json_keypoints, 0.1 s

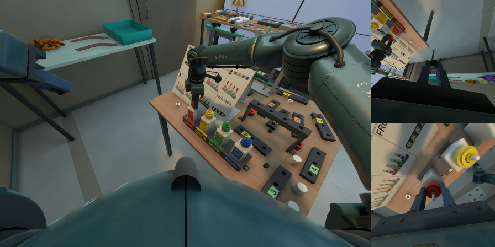R 570 -44 146, 0 0 -100, -100 -9 0, 35. L 331 259 398, 60 1 -80, -1 100 1, 17. Base. Head 0 50. Camera 106 0 548, 64 0 -77, 0 -100 0
{"right": {"points": [570.0, -43.4, 266.4, 597.2, -41.2, 146.4, 542.3, -46.1, 146.5]}, "left": {"points": [258.7, 258.1, 494.4, 330.5, 277.6, 398.5, 330.8, 240.5, 398.3]}, "base": [0.0, 0.0, 0.000], "head": [0.001, 0.873]}

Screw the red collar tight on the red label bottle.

{"right": {"points": [570.1, -43.5, 265.4, 600.7, -55.2, 145.4, 538.8, -32.1, 145.5]}, "left": {"points": [259.0, 258.0, 494.4, 330.9, 268.9, 398.4, 331.1, 248.9, 398.3]}, "base": [-0.1, -0.1, 0.000], "head": [0.001, 0.872]}
